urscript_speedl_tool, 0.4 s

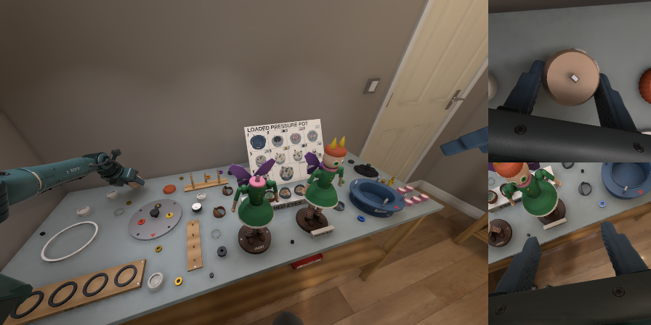R 381 124 243, -7 80 59, 99 0 13, 65. L -494 475 570, 2 86 52, 100 -1 -3, 53. Base. Camera 1286, 0 54 84, 100 0 0

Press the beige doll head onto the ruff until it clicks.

speedl(in_tool([0.000, 0.000, 0.000, 0.00, 0.00, 0.00]), a=5) # right
rq_move(104) # right
speedl(in_tool([0.078, 0.145, -0.138, -0.35, 0.01, 0.60]), a=5) # left
rq_move(155) # left
set_base([0.000, 0.000, 0.000])
